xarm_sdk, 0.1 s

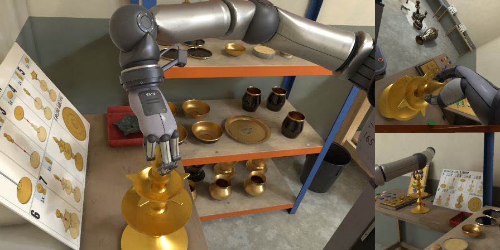R 533 38 245, 1 -1 -100, -38 93 -1, 34, tips 12 16 105, 20 63 105, 5 63 105, -9 34 55. Base. Camera 549 392 578, -12 -79 -60, -99 7 10
arm.set_servo_cartesian([533.2, 38.1, 244.8, -179.4, 0.1, -157.9])
arm.set_gripper_position(356)
arm.move_thumb(12.4, 16.5, 104.8)
arm.move_index(20.0, 62.9, 105.2)
arm.move_middle(5.2, 62.8, 105.4)
arm.move_ring(-8.6, 33.8, 55.2)
base.move(0.0, 0.0, 0.0)

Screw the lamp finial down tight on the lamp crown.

arm.set_servo_cartesian([531.8, 39.8, 245.0, -179.8, -0.3, -145.8])
arm.set_gripper_position(143)
arm.move_thumb(12.3, 21.7, 104.7)
arm.move_index(20.0, 58.3, 105.2)
arm.move_middle(5.8, 58.3, 105.4)
arm.move_ring(-8.6, 33.6, 55.3)
base.move(0.1, -0.1, 0.0)
